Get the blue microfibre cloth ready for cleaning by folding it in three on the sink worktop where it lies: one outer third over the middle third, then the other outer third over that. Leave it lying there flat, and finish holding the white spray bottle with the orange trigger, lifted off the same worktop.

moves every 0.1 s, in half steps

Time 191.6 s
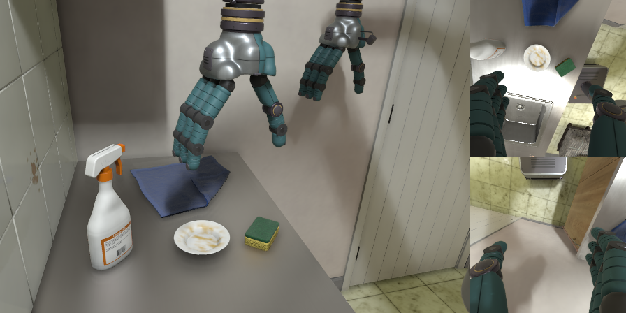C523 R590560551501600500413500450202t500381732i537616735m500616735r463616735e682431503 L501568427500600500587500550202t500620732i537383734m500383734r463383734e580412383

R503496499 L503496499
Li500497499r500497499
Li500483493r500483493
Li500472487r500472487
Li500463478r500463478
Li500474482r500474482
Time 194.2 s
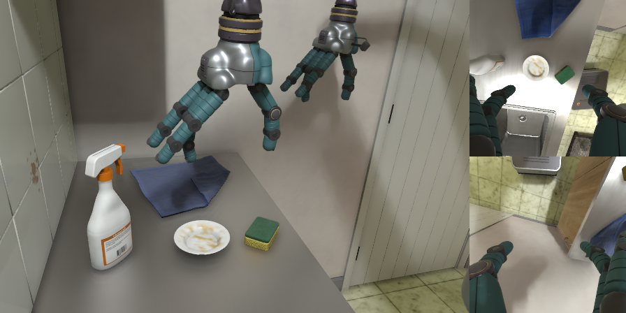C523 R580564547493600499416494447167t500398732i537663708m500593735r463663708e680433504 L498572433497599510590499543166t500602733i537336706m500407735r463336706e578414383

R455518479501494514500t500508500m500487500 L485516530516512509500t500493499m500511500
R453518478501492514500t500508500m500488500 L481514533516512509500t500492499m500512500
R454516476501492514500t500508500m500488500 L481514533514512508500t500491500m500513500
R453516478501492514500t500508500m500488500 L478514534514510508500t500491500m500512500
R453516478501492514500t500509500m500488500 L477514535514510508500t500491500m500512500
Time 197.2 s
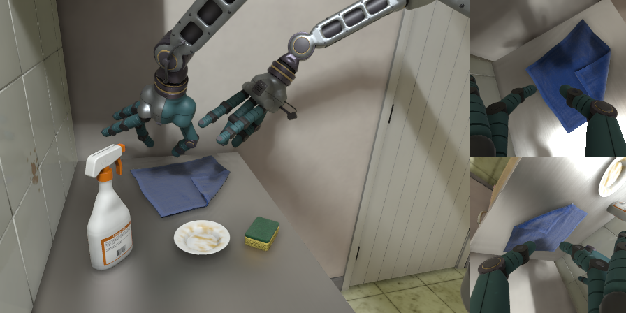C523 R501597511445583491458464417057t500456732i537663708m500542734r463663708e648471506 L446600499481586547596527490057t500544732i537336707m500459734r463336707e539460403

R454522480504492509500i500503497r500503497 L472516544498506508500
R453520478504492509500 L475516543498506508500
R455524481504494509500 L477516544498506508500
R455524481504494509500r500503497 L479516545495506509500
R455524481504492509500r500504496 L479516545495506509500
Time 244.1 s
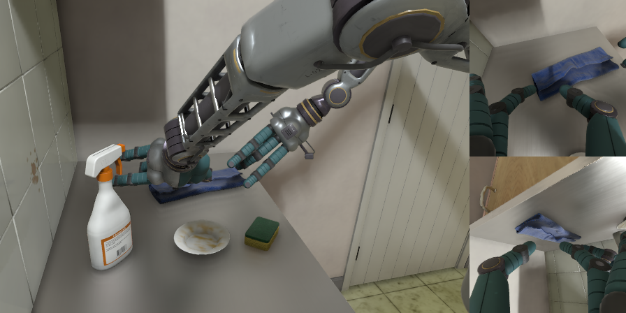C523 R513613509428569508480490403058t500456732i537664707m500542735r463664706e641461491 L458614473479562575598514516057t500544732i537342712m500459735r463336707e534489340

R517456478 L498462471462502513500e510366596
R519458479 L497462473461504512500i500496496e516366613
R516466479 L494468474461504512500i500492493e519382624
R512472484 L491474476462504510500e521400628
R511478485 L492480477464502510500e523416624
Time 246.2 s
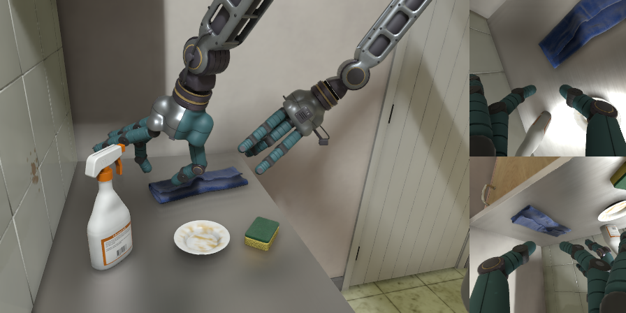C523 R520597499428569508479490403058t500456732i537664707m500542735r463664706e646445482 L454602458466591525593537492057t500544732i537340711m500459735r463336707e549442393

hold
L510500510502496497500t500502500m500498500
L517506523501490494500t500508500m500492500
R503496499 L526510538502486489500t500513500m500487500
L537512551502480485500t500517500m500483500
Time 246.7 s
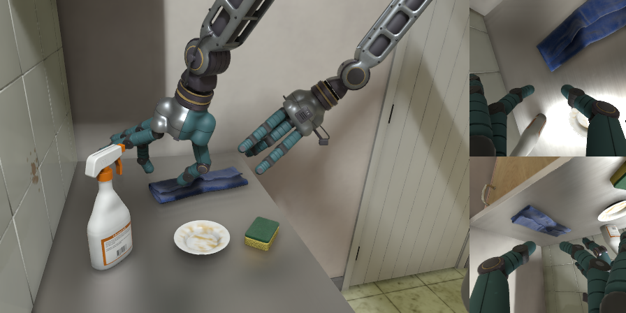C523 R520597499428569508479490403058t500456732i537664707m500542735r463664706e646445482 L456604461468592525594533497066t500548732i537340711m500454735r463336707e549443397

L546514564501474482500t500515500m500486500
L555518578502470480500m500491500
L556520583503468479500
L555524580501468478500
L554528579500468479500
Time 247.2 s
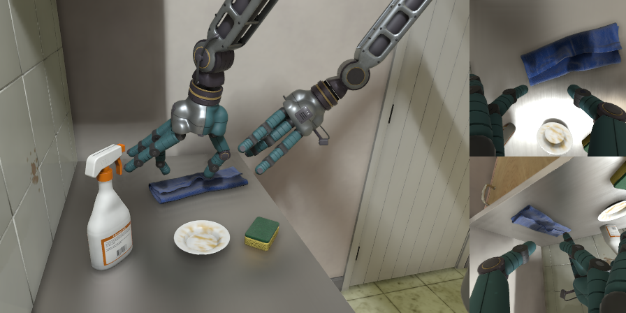C523 R520597499428569508479490403058t500456732i537664707m500542735r463664706e646445482 L468610479480596520596515523099t500565732i537340711m500438735r463336707e550448414

R502496497 L551534576499470481500
L544538564499474486500
L536536550499480490500
R503496499 L527528534500486493500
L519522523500492496500
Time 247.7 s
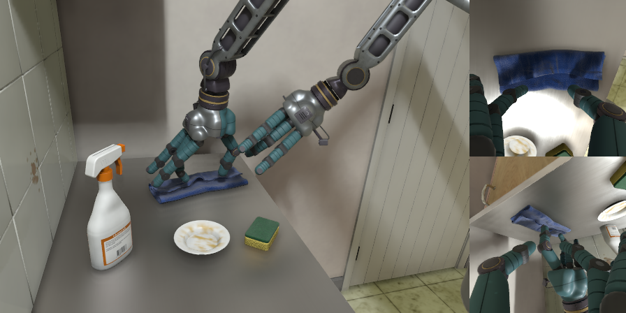C523 R520597499428569508479490403058t500456732i537664707m500542735r463664706e646445482 L480621497491599515588501547099t500565732i537340711m500438735r463336707e551457430

L510522510
L507526504
L501522498502500501500
R503496499 L503518499
L504512498
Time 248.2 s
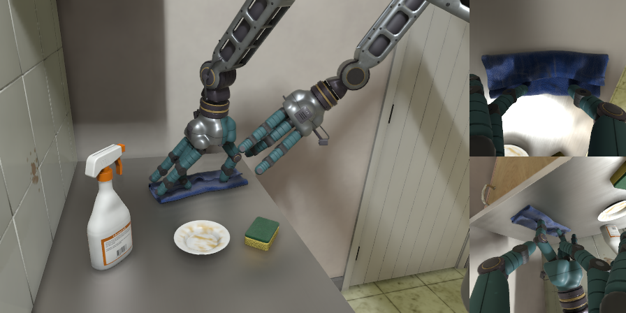C523 R520597499428569508479490403058t500456732i537664707m500542735r463664706e646445482 L481627498492599515588500548099t500565732i537340711m500437735r463336707e549462433

L507506495
L508500491
L510496487
L511494485
L513496482
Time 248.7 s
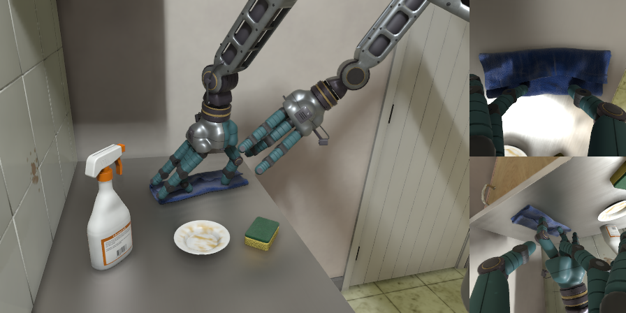C523 R520597499428569508479490403058t500456732i537664707m500542735r463664706e646445482 L482629496491598515588500548099t500565732i537340711m500437735r463336707e549461431

L513496482
L512496484
L510496487
L508496491
hold
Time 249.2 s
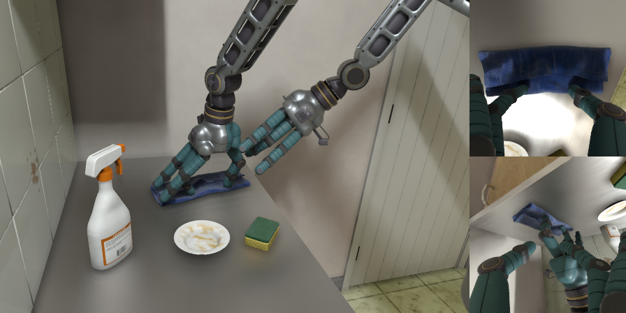C523 R520597499428569508479490403058t500456732i537664707m500542735r463664706e646445482 L484629493491598515588500548099t500565732i537340711m500437735r463336707e550459430

hold
hold
L503488499m500499500
L503478499
L500468504e499498495
L495462513
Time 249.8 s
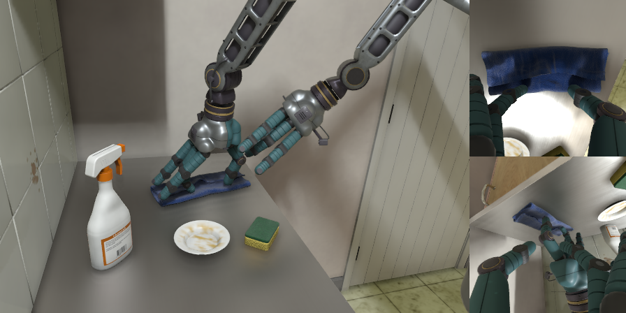C523 R520597499428569508479490403058t500456732i537664707m500542735r463664706e646445482 L484626493492598515588500548100t500565732i537340711m500437735r463336707e550457429

L484464532
L475472548
L470486556
L471498555
L477508544
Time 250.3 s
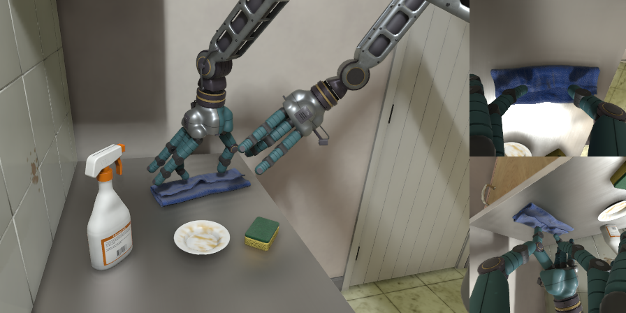C523 R520597499428569508479490403058t500456732i537664707m500542735r463664706e646445482 L479621503492599515588499548100t500565732i537340711m500437735r463336707e550463434

L485516530
L492520514
L498518503
L504512498
L506506494
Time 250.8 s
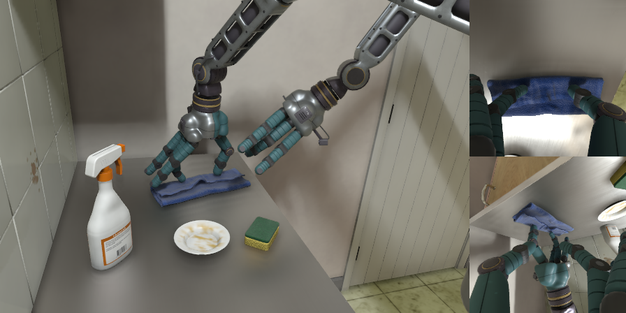C523 R520597499428569508479490403058t500456732i537664707m500542735r463664706e646445482 L475626509492599515588500548100t500565732i537340711m500437735r463336707e549469438

L508500491
L510498487
L512496484
L513494482
L514494480
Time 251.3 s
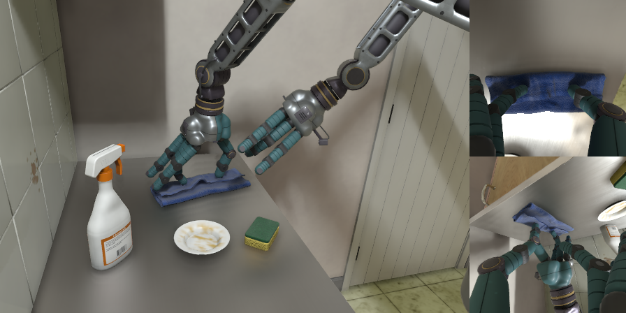C523 R520597499428569508479490403058t500456732i537664707m500542735r463664706e646445482 L477627506491598515588500548100t500565732i537340711m500437735r463336707e549467436

L514496480
L513496482
L512496484
L510496487
L507496492
